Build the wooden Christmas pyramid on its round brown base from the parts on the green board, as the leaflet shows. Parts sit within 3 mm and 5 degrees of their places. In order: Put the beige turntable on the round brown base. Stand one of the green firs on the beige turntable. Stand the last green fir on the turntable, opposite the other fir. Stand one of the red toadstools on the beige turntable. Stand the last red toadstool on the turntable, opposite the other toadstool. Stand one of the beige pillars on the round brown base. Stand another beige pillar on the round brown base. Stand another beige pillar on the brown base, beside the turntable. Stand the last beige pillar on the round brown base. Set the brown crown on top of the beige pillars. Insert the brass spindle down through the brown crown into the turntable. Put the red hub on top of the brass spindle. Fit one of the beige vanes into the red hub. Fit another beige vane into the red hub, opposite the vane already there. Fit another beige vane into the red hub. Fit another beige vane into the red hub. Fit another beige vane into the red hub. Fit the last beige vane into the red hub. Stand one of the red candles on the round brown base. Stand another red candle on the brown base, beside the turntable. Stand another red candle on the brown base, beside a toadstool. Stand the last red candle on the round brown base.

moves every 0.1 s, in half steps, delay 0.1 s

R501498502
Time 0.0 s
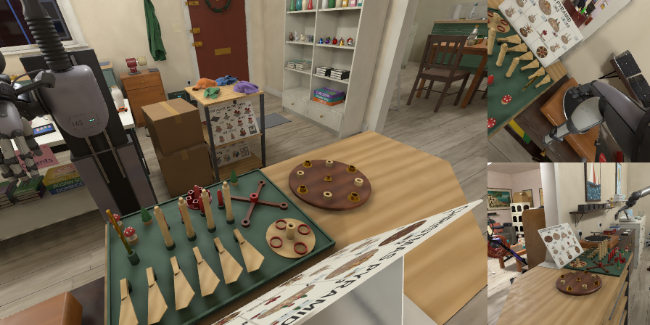C533 R395554340500600500553500415081t513490603i518589604m503590605r489590602e314493386

B500502499
B501507498
B502514496
B503522494
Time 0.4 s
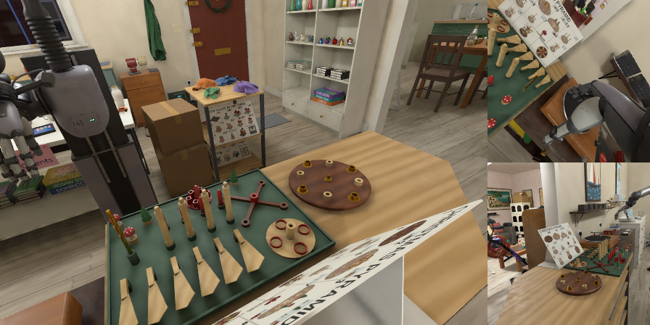C533 R396554340500600500553500415081t513490603i518589604m503590605r489590602e316493387

B504530492
B505537490
B506542488
B506548486
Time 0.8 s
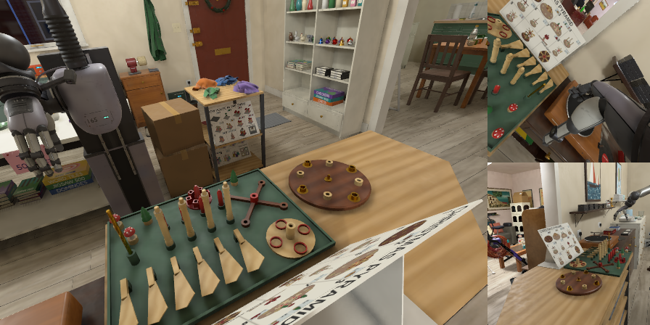C533 R407554345500600500550500413081t513490603i518589604m503590605r489590602e327493393

B507554485
B508559484
B509563483
B510567481
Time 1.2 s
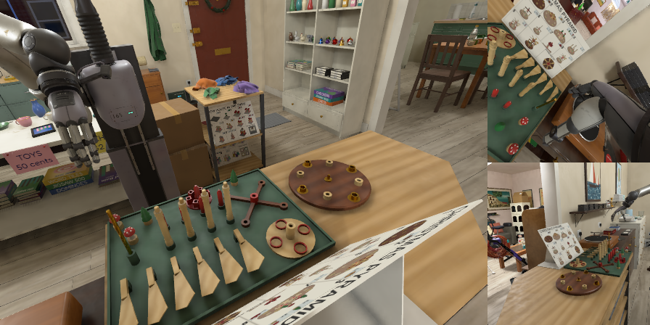C533 R423554352500600500546500411081t513490603i518589604m503590605r489590602e346493404

B510570480
B510573480
B510574479
B511575479
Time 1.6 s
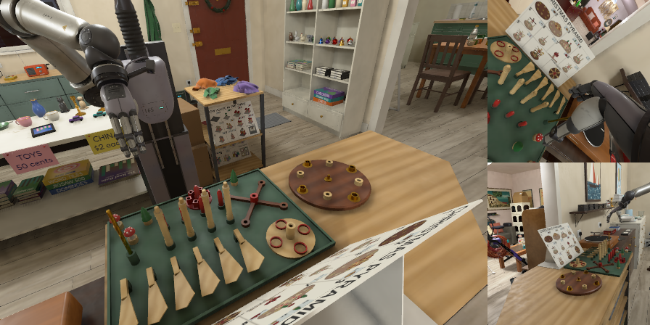C533 R445554359500600500541500409081t513490603i518589604m503590605r489590602e370493415

B511575479
B511574479
R502500501 B510572479
B510570480
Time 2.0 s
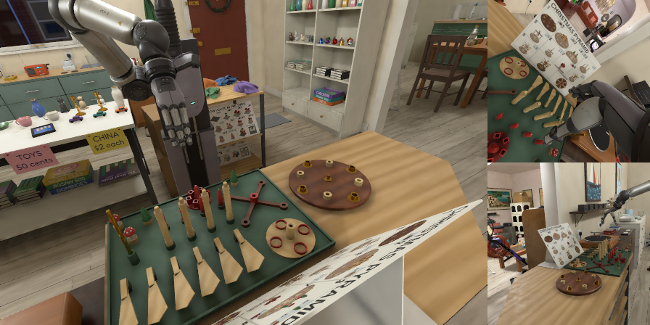C533 R467554365500600500535500406081t513490603i518589604m503590605r489590602e395493426

B510568482
B509564483
B508559483
B508554484
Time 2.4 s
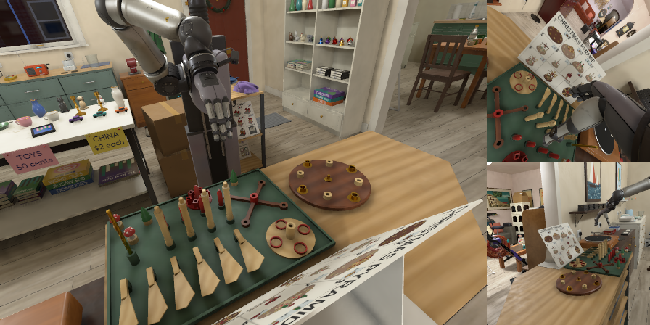C533 R487554369500600500530500405081t513490603i518589604m503590605r489590602e419493433

B507549486
B506543488
B505537490
B504530492
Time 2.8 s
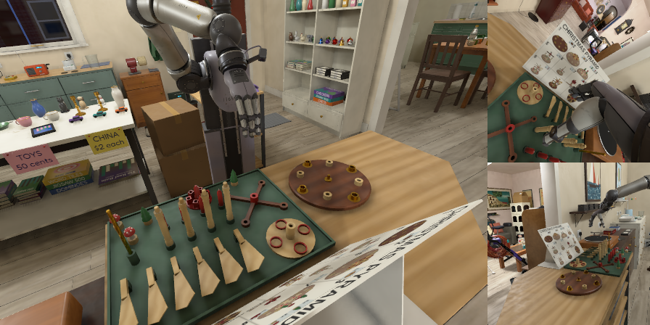C533 R500554371500600500527500404081t513490603i518589604m503590605r489590602e435493438

B503523494
B502515496
B501508497
hold
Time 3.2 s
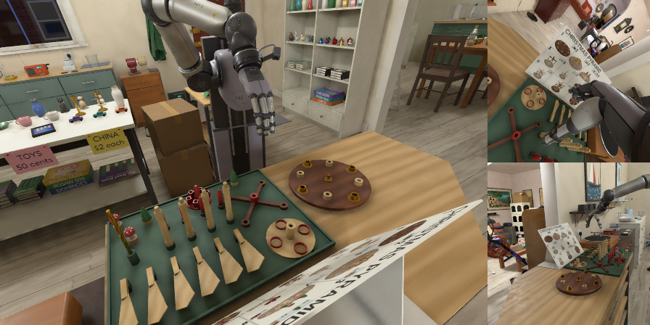C533 R506554371500600500525500403081t513490603i518589604m503590605r489590602e441493439

hold
hold
hold
hold
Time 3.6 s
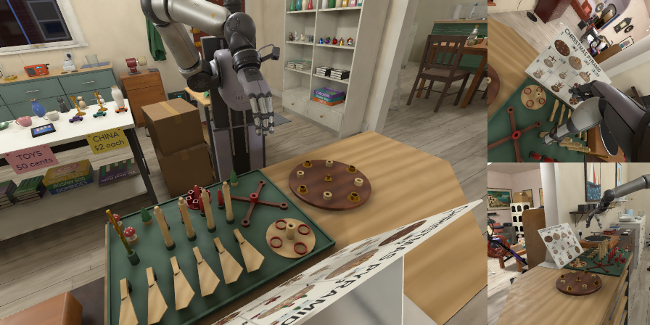C533 R505554371500600500525500403081t513490603i518589604m503590605r489590602e441493439

R505486496t500504501i500495501m500495500r500495500
R509472487t500512501i500488501m500488500r500488500
R521468466t500511501i500487501m500488500r500488500
R534476446t500512500i500489500m500488500r500489500
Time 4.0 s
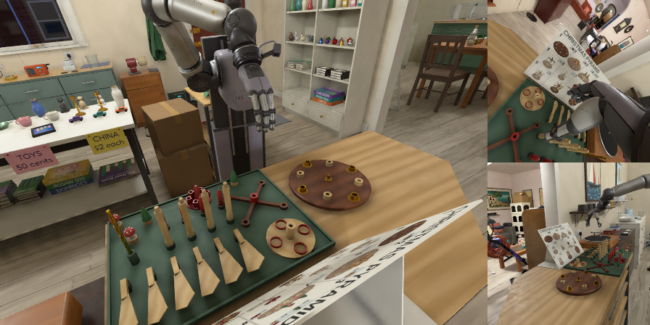C533 R506550369500600500525500403067t513499605i518578606m503580605r490580602e442493438

R544502426500496500500t500508500i500495500
R550530418500494500500t500510500i500495500m500497500r500494500
R548568418500490500500t500503500i500498500m500497500r500497500
R544598424498488501500t500510500i500495500m500497500r500496500e552576436
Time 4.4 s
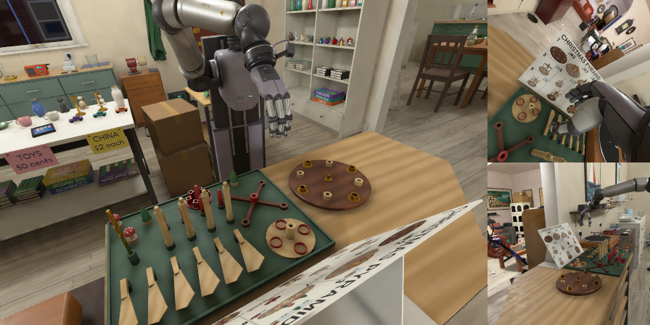C533 R514554356500600501528501404051t513509605i518571606m503573605r490572602e452501429

R531624438498486501500t502524496i500487499m500491499r500498500e538580440
R523640451498486499500t500504500i500498500m500498500e528580448
R515648468498486499500t500493500i500502500e522576456
R510650478498486499500i500506500
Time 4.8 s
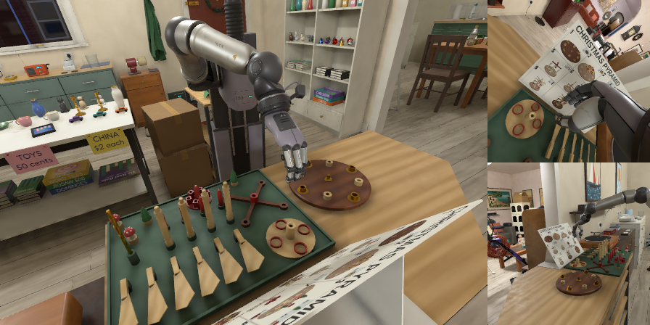C533 R519577346500600501536501407037t513518604i518566606m503569605r490570602e458515419

R507638488498488501500m500501500
R505622494500490500500
R502594499
R501570502
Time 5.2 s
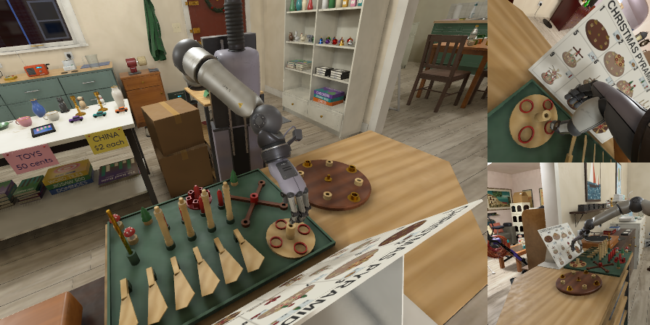C533 R520599344500600501542501409047t513510604i518569605m503570605r490570602e462526415

R501544502498498499500
R501528502
R501516502
R501506502
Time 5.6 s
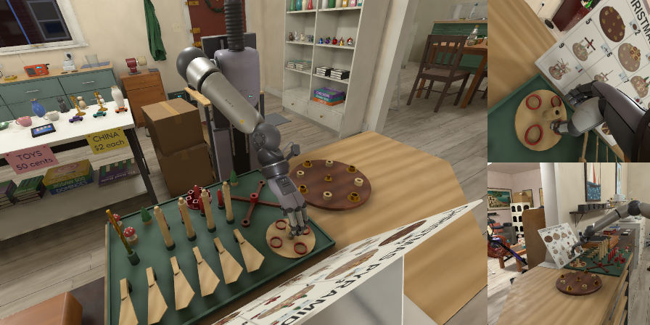C533 R520606344500600500543500410047t513510604i518569605m503570605r490570602e463529414

hold
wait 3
R501496504
hold
R501496504
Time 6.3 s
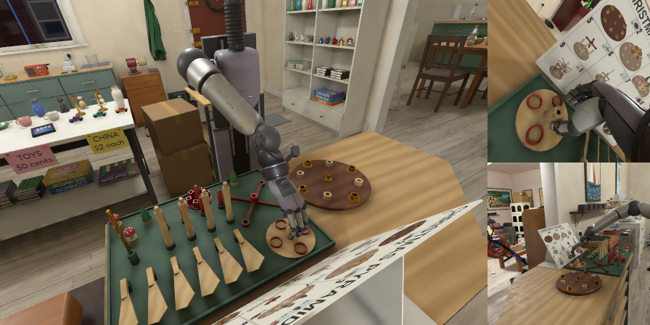C533 R520606344500600500543500410047t513510604i518569605m503570605r490570602e463529414

hold
hold
R501510502t500506500i500495500m500495500r500495500
R499522502
R499530502i500495500m500495500r500495500
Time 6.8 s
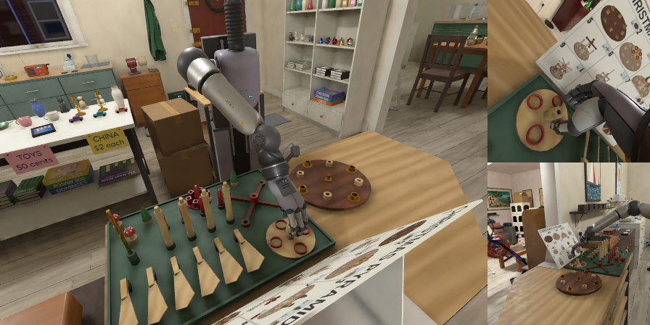C533 R519608344500600500543500410040t513513604i518566605m503566605r490567602e463530414

R501528502t500504500i500495500m500495500r500495500
R501524502t500504500i500495500m500495500r500495500
R501516502i500495500m500495500r500495500
R501508502t500504500i500495500m500495500r500495500
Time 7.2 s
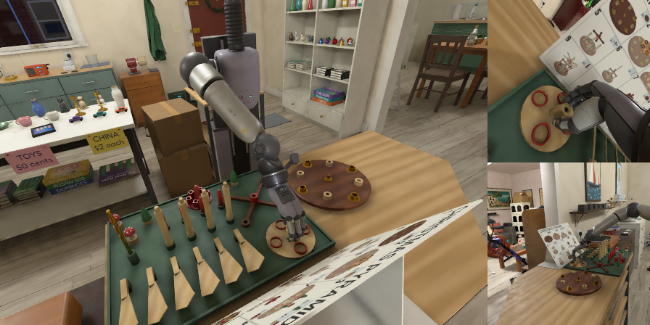C533 R519612344500600500543500410030t513518605i518560605m503561605r490561602e465532413

Rt500504500i500495500m500495500r500495500
Rt500504500i500495500m500495500r500495500
Rt500504500i500495500m500495500r500495500
Rt500504500i500495500m500495500r500495500
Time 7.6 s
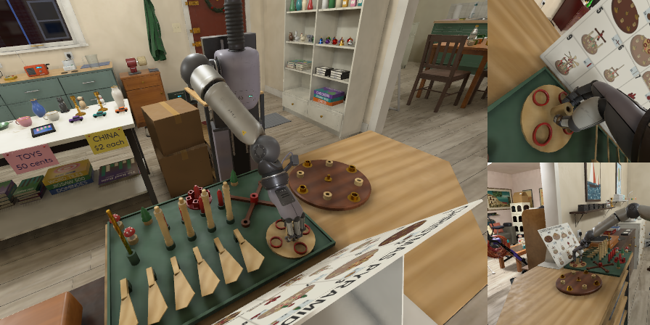C533 R519613344500600500543500410020t513522605i518554605m503555605r490555602e465532413

Rt500505500i500495500m500495500r500495500
Rt499500500i500499500m500495500r500494500
R501496502t500502500i500498500m500499500r500494500
R501484502t500506498i500496499m500499499r500495500e489496499
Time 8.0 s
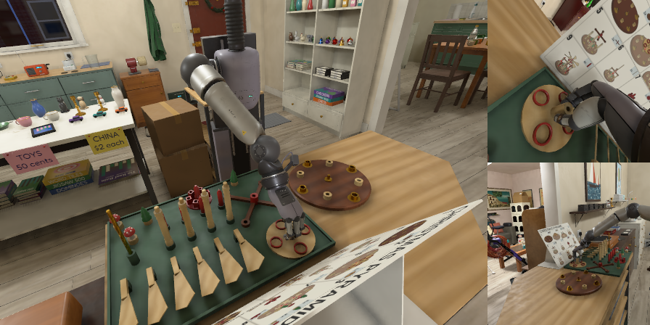C533 R519613344500600500543500410017t513522605i518553606m503551606r490549602e465532413

R501468504t501512497i500494498m500499499
R507460508500496500500t501509498
R514460519500488500500t500509498m500497499r500499500
R529460533500476500500
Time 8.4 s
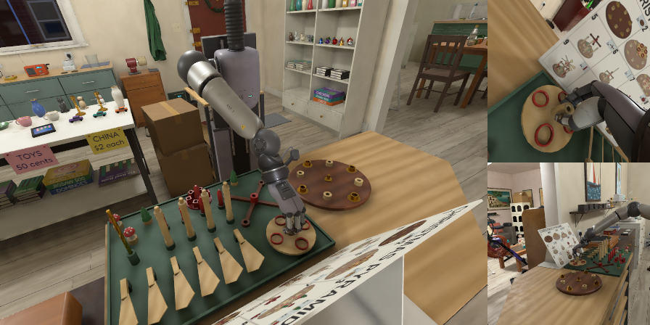C533 R520608345500600500545500411015t513524605i518552605m503552606r490546602e463530414

R540456550500464500500
R551450564500448500500
R556446575500436500500
R558446581500424500500t502509498i499494499m500496499
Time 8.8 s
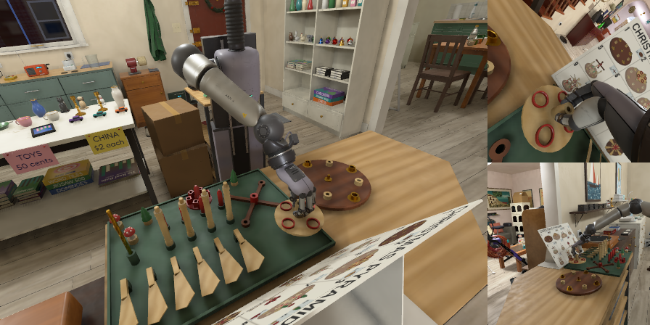C533 R528600354500600500567500426015t512524605i518551605m503552606r490545602e458526414

R555448584500420500500t502510497i499494498m500495498
R552458587500416500500t502511497i499493498
R546470590502416499500t501511497e484542488
R548492594502416499500e498552488
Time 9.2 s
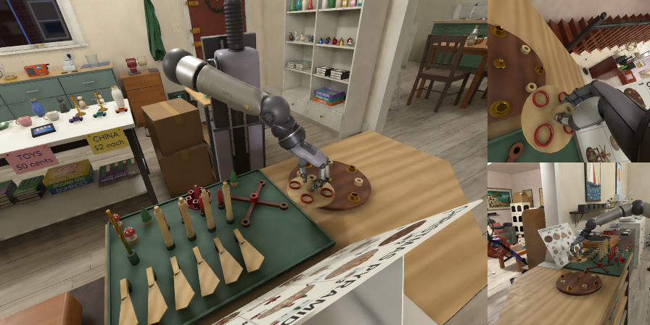C533 R537592369500600500594500467014t513524604i517551606m503551605r490545602e453530413

R549514594502418499500
R557532591502420499500
R564540587500424500500
R566538578500434500500
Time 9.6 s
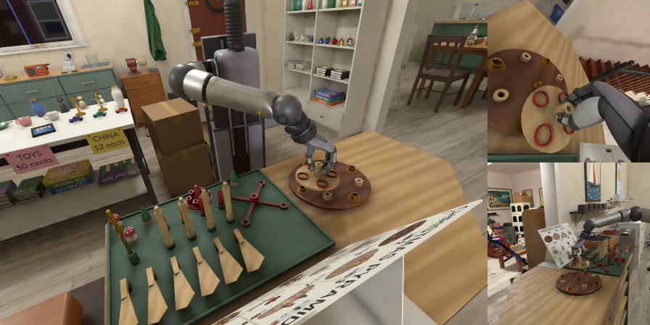C533 R547596384500600500599500515014t513524604i517551606m503551605r490545602e459540411

R561534569500446500500
R550526556502462499500
R538520543500474500500
R527514527499484498500
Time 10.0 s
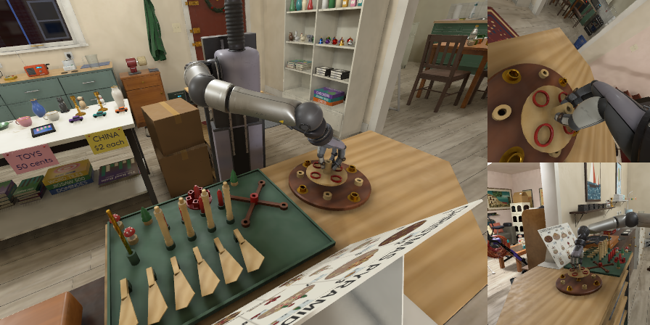C533 R556602395500600500591500541014t513524604i517551606m503551605r490545602e470546412

R516510518500490500500
hold
R503502503t499511497m501496498
R501500502
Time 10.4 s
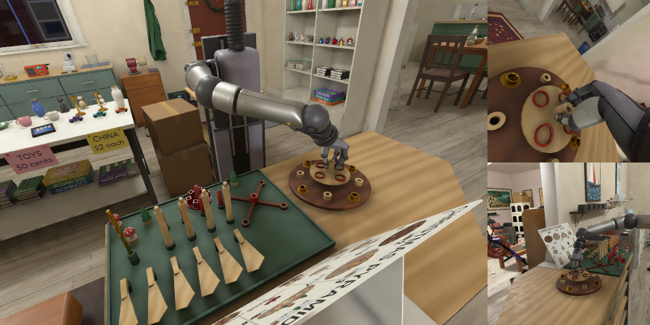C533 R558603397500600501589500545014t513524604i517551606m503551605r490545602e472547413

hold
hold
R499498504501506498500
R500500506503512497500
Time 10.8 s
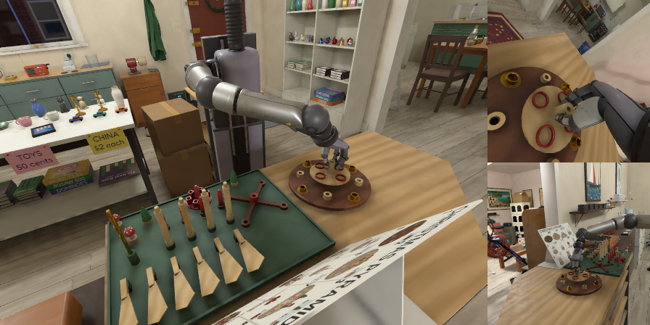C533 R558603397500600501590500544014t512524604i517551606m503552605r490545602e472547413

hold
R499502502
R501504502
R501508502t502510497
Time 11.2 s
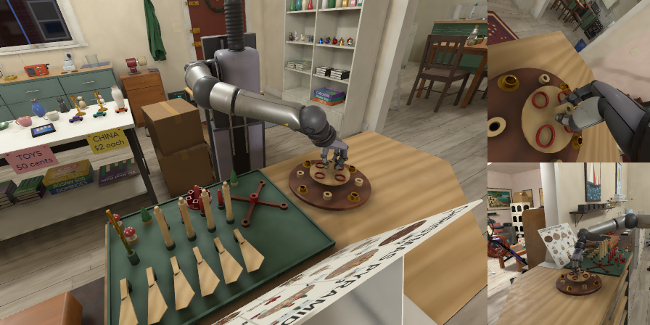C533 R558604397501600502592498540014t512524604i517551606m503552605r490545602e470547413

R501512502
R501512502
R501514502
R501514502
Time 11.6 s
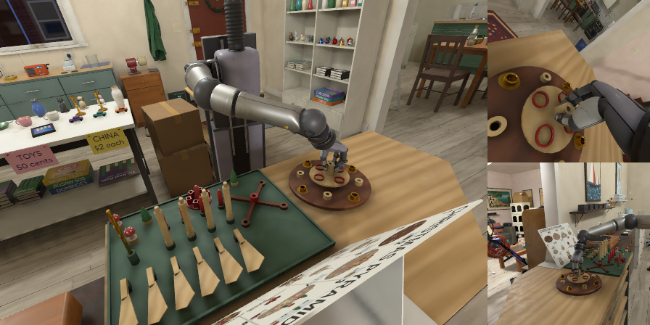C533 R558606397501600502592498540015t513524604i517551606m503551605r490545602e471548413

R499514502
R499512502
hold
R501502502e496510501
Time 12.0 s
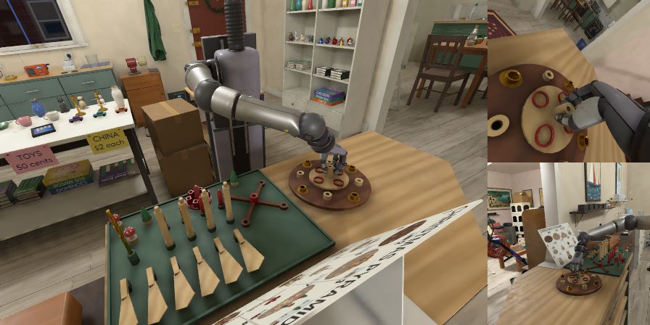C533 R558609397501600502592498540015t513524604i517551606m503551605r490545602e471550413

hold
hold
hold
Rt500508499i500495499m500497499
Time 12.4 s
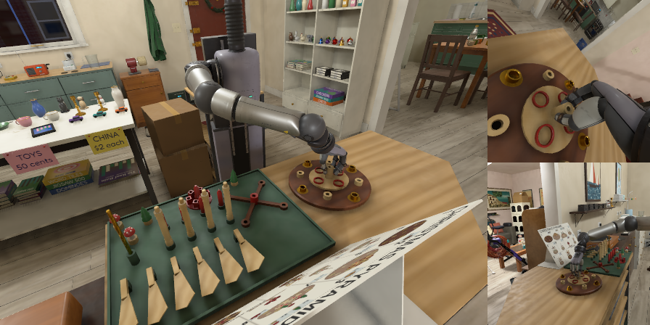C533 R558609397501600502592498540015t513524604i517551606m503551605r490545602e471551413

Rt500503500i500498500m500499500
Rt500499500i500501500m500501500r500501500
Rt500498500i500502500m500502500r500503500
Rt500497499i500504499m500503499r500504500
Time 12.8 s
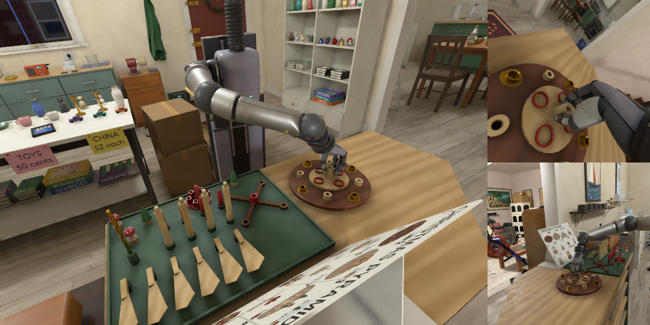C533 R558609397501600502592498540018t513522605i518553606m503553606r490546602e471551413

Rt500496500i500504500m500504500r500505500
Rt500489500i500513500m500513500r500517500
Rt500484500i500518500m500516500r500522500
Rt500488500m500515500r500518500
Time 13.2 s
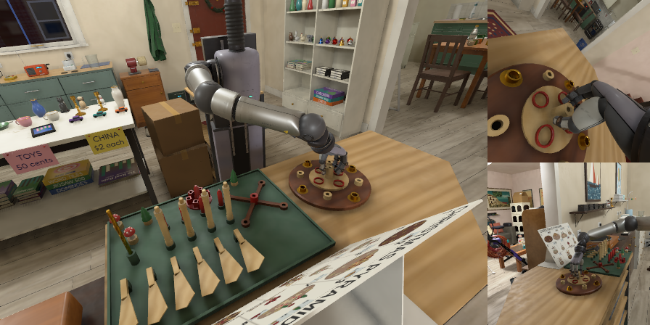C533 R558609397501600502592498540039t513513605i518565606m503564605r490561603e471551413

Rr500511499
Rr500506499
hold
hold
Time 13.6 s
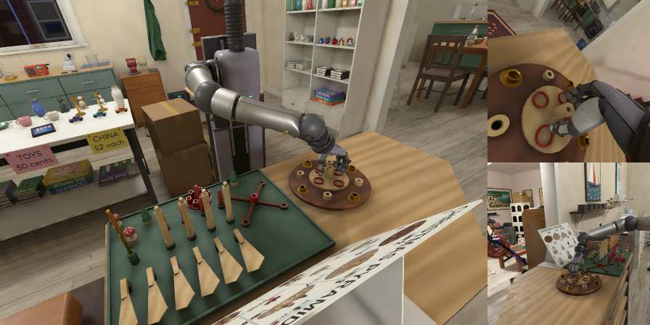C533 R558609397501600502592498540054t513506605i518573605m503572605r489573602e471551413

hold
R501496502
R501482502
R499464502500502500500
R490442501500504500500
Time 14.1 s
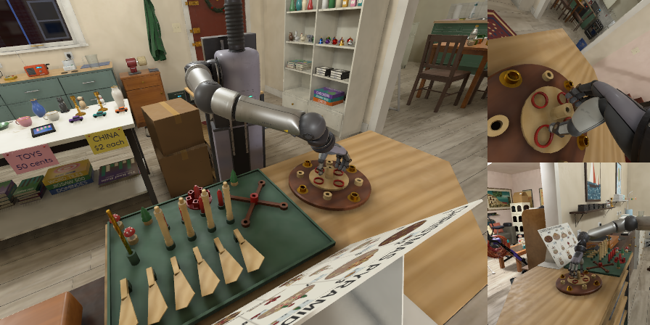C533 R558606397501600502592498540054t513506605i518573605m503572605r489574602e470549413

R475426501500508500500
R445416504500516500500
R414414507500522500500
R386426510500528500500e365434502
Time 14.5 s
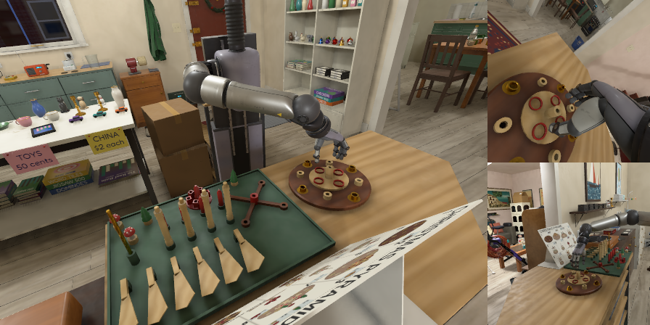C533 R550593397501600502595498532054t513506605i518573605m503572605r489574602e459539411

R367446511500532500500e352444514
R357474512501534502500e347456528
R353498511501536502500e351472539
R353518511501534502500e356488550
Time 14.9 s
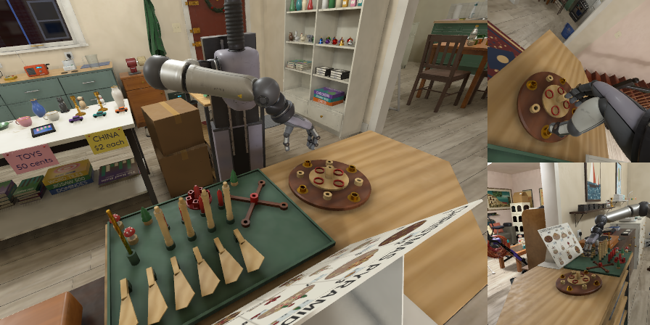C533 R526587399502600501599498513054t513506605i518573605m503572605r489574602e434530415

R353532511501532502500e363506558
R355542511499528502500e370520567
R359550512499524502500e380534572
R375550509501520502500e398540571
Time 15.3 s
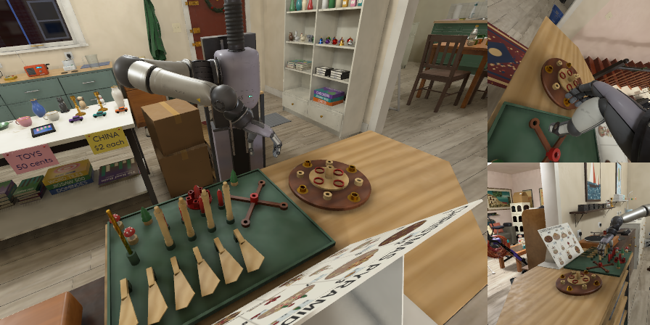C533 R501593401502600500600498495054t513506605i518573605m503572605r489574602e410533426

R394546507501516504500e419542564
R422538505501510504500
R445530504501506502500
R465522502
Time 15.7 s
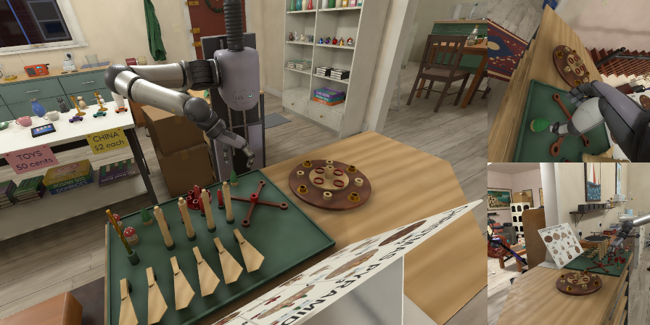C533 R485600402501600500599499487054t513506605i518573605m503572605r489574602e398539436

R480516502501502502500
R490508503
hold
hold
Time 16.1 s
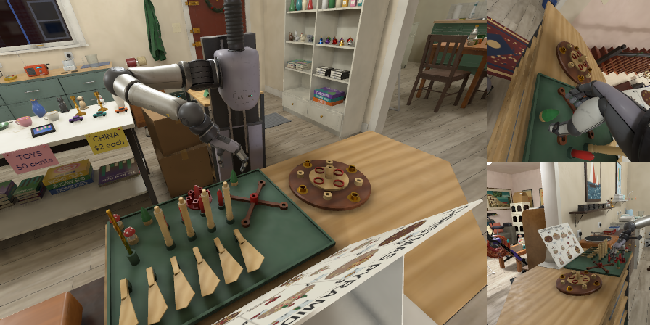C533 R482603402500600501599500486054t513506605i518573605m503572605r489574602e396541438

hold
hold
hold
R502500499
R504500499
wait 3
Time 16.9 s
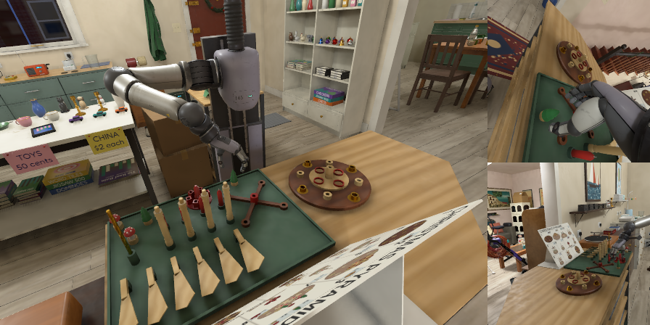C533 R482603402500600500599500486054t513506605i518573605m503572605r489574602e397540438

R501518502t500504500i500496500m500496500r500495500
R502538501t500505500m500495500
R502556499t500505500i500495500m500495500r500495500
R502556499498500499500t500504500i500495500m500495500r500495500
R500552500t500504500i500495500m500495500r500495500
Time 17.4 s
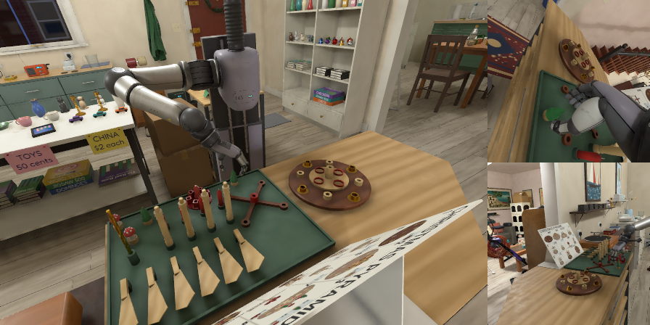C533 R482609402500600501599500486045t513511605i518568605m503568605r490569602e398542436

R501540502t500504500i500495500m500495500r500495500
R502528501t500504500i500495500m500495500r500495500
R502516501t500504500i500495500m500495500r500495500
R502508501t500504500i500494500m500495500r500496500
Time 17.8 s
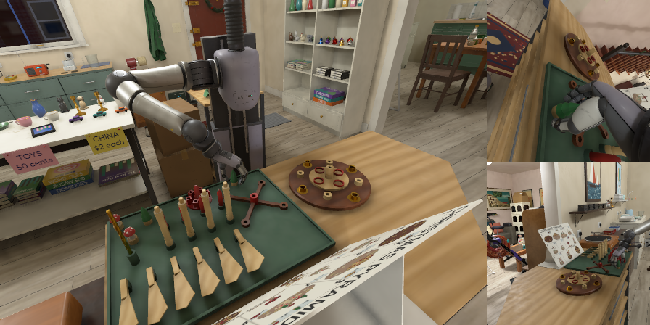C533 R482616402501600500599499486034t513515605i518562605m503562605r490562602e399543435

Rt500504500i500494500m500495500r500496500
Rt500505500i500494500m500495500r500496500
Rt500505500i500494500m500495500r500496500
Rt500505500i500494500m500495500r500496500
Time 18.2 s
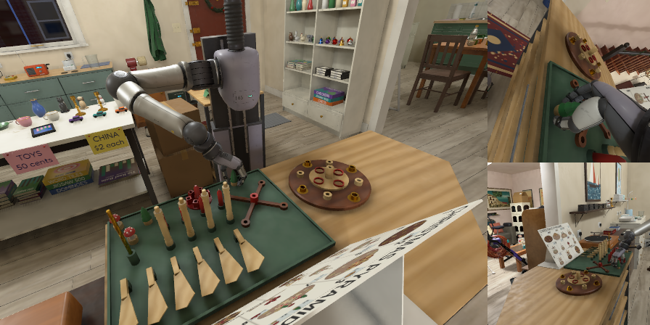C533 R482617402501600500599499486023t513520605i518555606m503555605r490557602e399543434

Rt500503500i500494500m500494500r500496500
Rt500503499i500498499m500499499r500493500
R502496499t500508498i500496498m500499499r500493500
R502484499i500497499m500500499
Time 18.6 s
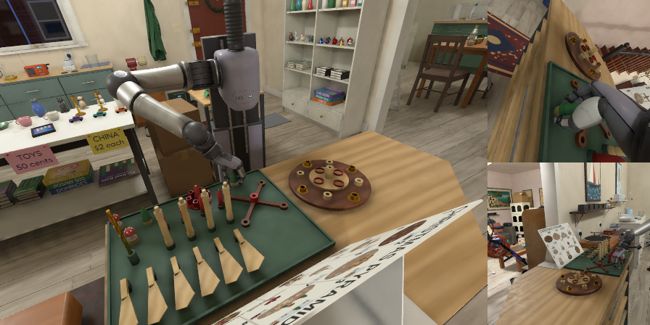C533 R482617402501600500599499486020t513520605i518552606m503552606r490551602e399543434

R504472501t500508498i500496499m500498499r500496500
R515462502m500497499
R532460501
R561450500
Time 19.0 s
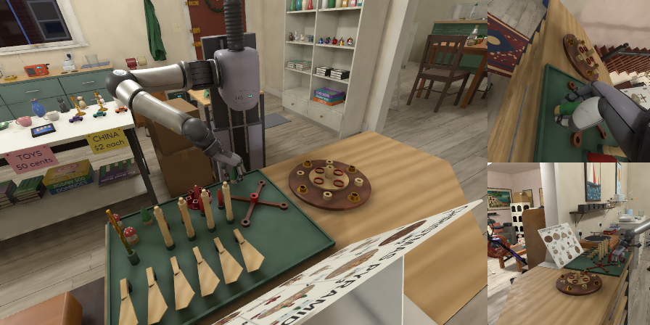C533 R483612401501600499599499486018t513522604i518553606m503553605r490546602e400541434

R588442500501502502500e556462451
R616432502500504500500
R633430505500506500500
R645432510500506500500
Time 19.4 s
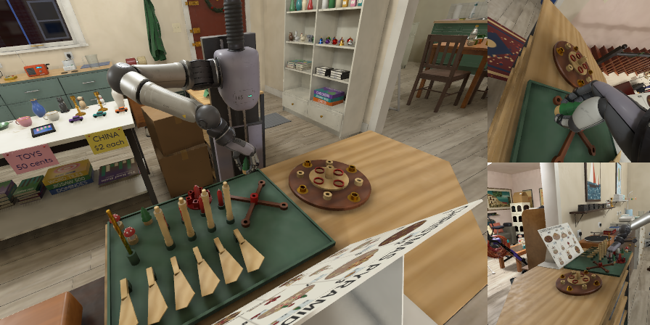C533 R499602401500600500599500485018t513522604i518553606m503553605r490546602e412533425

R651438515500508500500e627442451
R654450520499510498500e636452460
R655462522499514498500e644458473
R657478521499516498500e654466482
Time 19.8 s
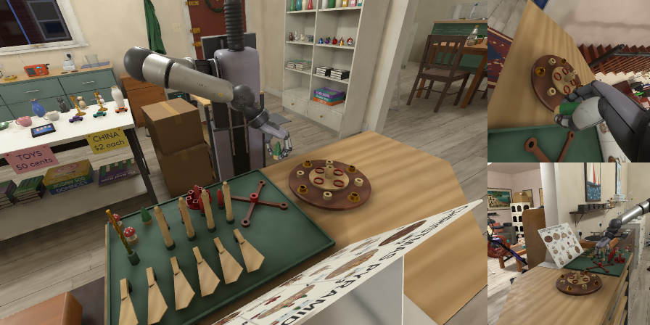C533 R525592403500600500598500480018t513522604i518553606m503553605r490546602e436523417

R660494516499518498500e658482491
R656516503499518498500e656506498
R645534489499518498500t501506499i499495498e647530503
R618554481499516498500
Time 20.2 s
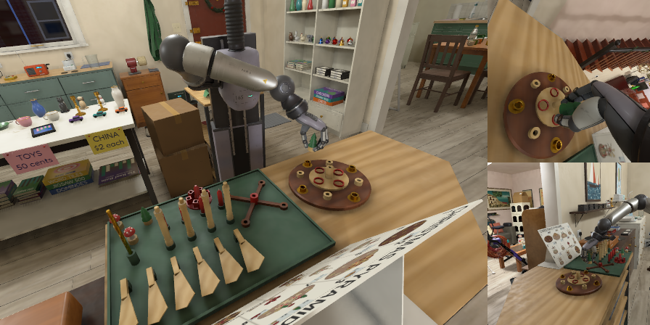C533 R552592405500600500595500470018t513522604i518553606m503553605r490546602e463523416

R586566480499512498500
R551568482498508499500
R526560488498506499500
R508544493
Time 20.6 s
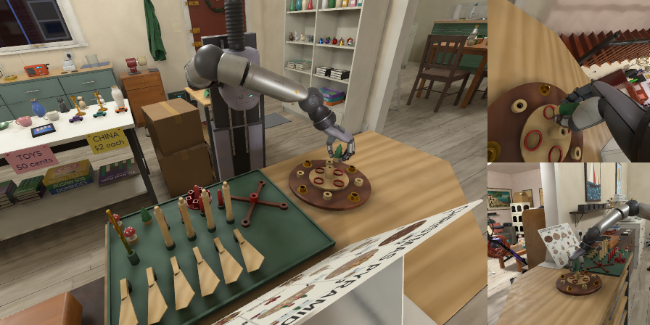C533 R567603402500600501593500463018t513522604i517552605m503553605r490546602e477531417

R501530498
R499516498
R500506500
hold
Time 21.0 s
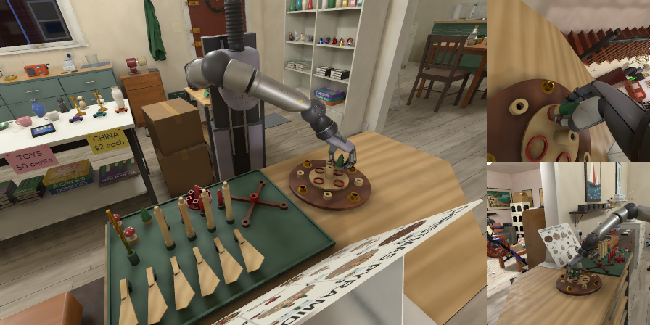C533 R568608401500600500592500462018t513522604i517552605m503553605r490546602e478533417

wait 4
R499498502
hold
hold
R498500501
hold
hold
